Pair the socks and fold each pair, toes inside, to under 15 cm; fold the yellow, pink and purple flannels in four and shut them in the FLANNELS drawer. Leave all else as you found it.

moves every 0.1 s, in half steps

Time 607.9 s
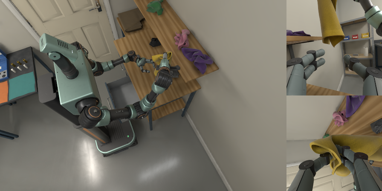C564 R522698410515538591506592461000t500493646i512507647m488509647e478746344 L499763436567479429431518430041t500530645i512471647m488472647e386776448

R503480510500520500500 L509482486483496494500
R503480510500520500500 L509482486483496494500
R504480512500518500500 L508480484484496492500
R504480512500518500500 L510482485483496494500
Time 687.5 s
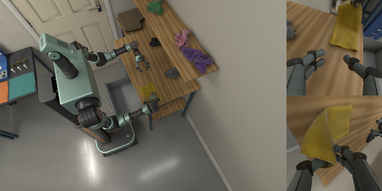C564 R505809398507573568473435571002t500487647i512506648m488506647e427778331 L484810466535568436419488443040t500529645i512472646m488472646e393768467

R503498493 B500504500
R502498488 B499505500
R502498490 B499505500
R502498488 B499506500
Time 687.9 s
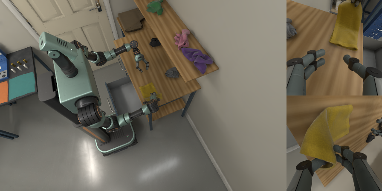C564 R504809398506573568473435571002t500487647i512506648m488506647e427778331 L483810467535568436419488443040t500529645i512472646m488472646e392768468

R505498487 B500507500
R506498485 B500507500
R506498485 B499508500
R506498483 B499509500
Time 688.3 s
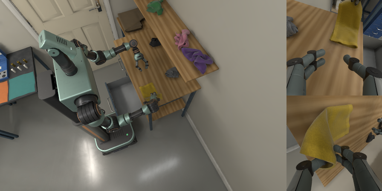C564 R505809398506573568473435571002t500487647i512506648m488506647e427778330 L482810470535568436419488443040t500529645i512472646m488472646e391768471

R505498481 B499510500
R505498481 B499509500
R508498479 B499510500
R510498480 B499511500
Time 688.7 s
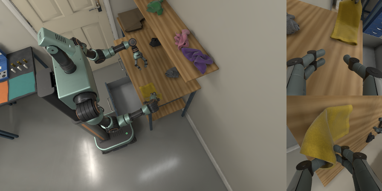C564 R504809398507573568473435571002t500487647i512506648m488506647e427778330 L480810474535568436419488443040t500529645i512472646m488472646e389768474

R510498478 B499512500
R508498478 B499512500
R509498476499500497500 B499513500
R510498474 B499514500
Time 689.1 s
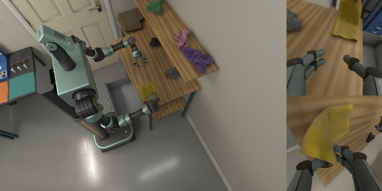C564 R505809398507573568473436572002t500487647i512506648m488506647e427778330 L477810479535568436419488443040t500529645i512472646m488472646e386768479

R509498476 B499514500
R510498474 B499514500
R511498472 B499514500
R511498470 B499515500
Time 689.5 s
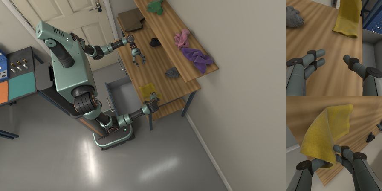C564 R505809398507573568473436572002t500487647i512506648m488506647e427777330 L475810484535568436419488443040t500529645i512472646m488472646e384768485

R511498470 B499515500
R513498471 B499516500
R513498471 B498516499
R513498471 B498517499
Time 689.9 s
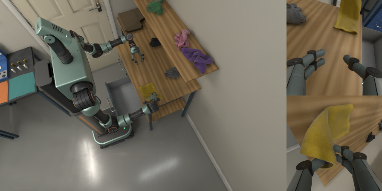C564 R505809398507573568473436572002t500487647i512506648m488506647e427775330 L472810490535568436418488443040t500529645i512472646m488472646e381768491

R511498470 B499517500
R512498468 B499517500
R514498469 B498517500
R515498467 B498518500
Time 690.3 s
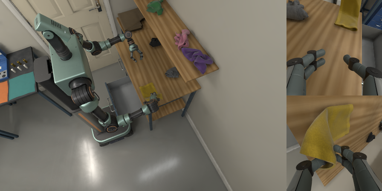C564 R505809398507573568473436572002t500487647i512506648m488506647e426774330 L469810497535568436418488443040t500529645i512472646m488472646e378768497

R513498466 B499518500
R512498468 B499517500
R515498467 B498517500
R515498467 B498518500
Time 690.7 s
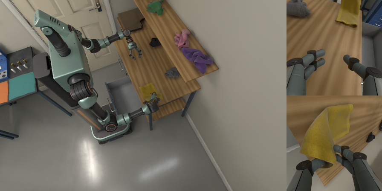C564 R505809398507573568473436572002t500487647i512506648m488506647e425771331 L466810504535568436418488443040t500529645i512472646m488472646e375768504

R513498466 B499519500
R512498468500500500500 B499518500
R514498469 B498518500
R515498467 B498518500
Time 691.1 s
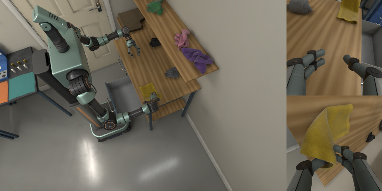C564 R505809398507573568473436572002t500487647i512506648m488506647e425768333 L462810511535568436418488443040t500529645i512472646m488472646e372768511

R513498464 B499518500
R513498466 B499518500
R513498471 B498517500
R514498469 B498518500
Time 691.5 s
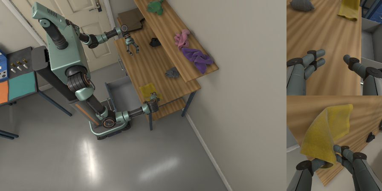C564 R505809398507573568473436572002t500487647i512506648m488506647e424766336 L459810517535568436418488443040t500529645i512472646m488472646e368768518

R512498468 B499518500
R513498466 B499518500
R513498471 B498517500
R513498471 B498516500
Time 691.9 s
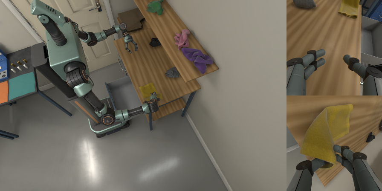C564 R505809399507573568473436572002t500487647i512506648m488506647e423763340 L456810524535568436418488443040t500529645i512472646m488472646e365768525

R511498470 B499516499
R511498470 B499516499
R512498473 B499515500
R512498474 B499515500
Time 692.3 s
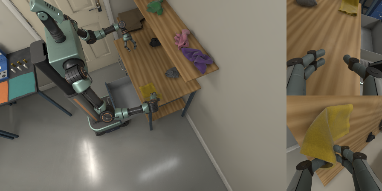C564 R505809398507573568473436572002t500487647i512506648m488506647e422761344 L453810530535568436418488443040t500529645i512472646m488472646e362768531

R510496474 B499515500
R510498472 B499515500
R509498476 B499514500
R509498476 B499513500
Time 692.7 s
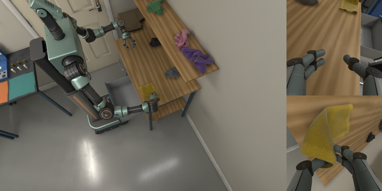C564 R505809398507573568473436572002t500487647i512506648m488506647e422759349 L451810536535568436418488443040t500529645i512472646m488472646e360768536

R509498476 B498513500
R509498476 B498512500
R508498479 B499512500
R507496481 B499511500
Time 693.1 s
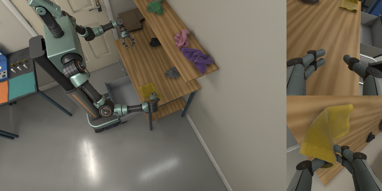C564 R505809398507573568473436572002t500487647i512506648m488506647e421757353 L448810540535568436418488443040t500529645i512472646m488472646e357768541

R507498481 B499511500
R507498481 B499510500
R506498483 B500510500
R506496485 B500509500
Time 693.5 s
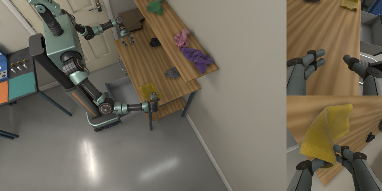C564 R505809399507573568473436572002t500487647i512506648m488506647e421755356 L447810544535568436418488443040t500529645i512472646m488472646e356768545

R506498485 B499508500
R505498487 B499507500
R503498486 B499507500
R502498488 B500506500
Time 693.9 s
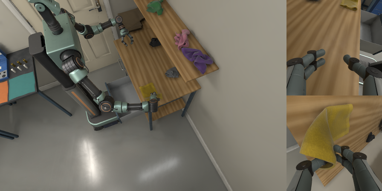C564 R505809398507573568473436572002t500487647i512506648m488506647e422754359 L445810547535568436418488443040t500529645i512472646m488472646e354768548

R501498492 B500505500
R503496493 B500505500
R503498493 B499504500
R500498494 B499503500
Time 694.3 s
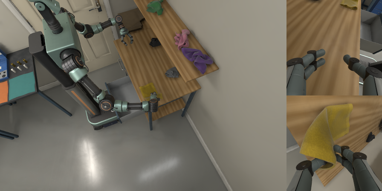C564 R505809399507573568473436572002t500487647i512506648m488506647e422754361 L445810549535568436418488443040t500529645i512472646m488472646e353768550

R498498495 B500503500
hold
R498498499
R500498500
